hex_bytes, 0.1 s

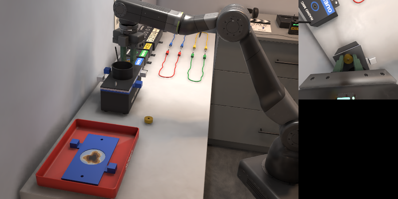R -57 516 1219, 0 100 0, 87 0 -50, 28. Base. Camera 1483, 2 48 88, 100 -5 0

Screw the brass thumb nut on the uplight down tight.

800800800800801AA0FFF800800800
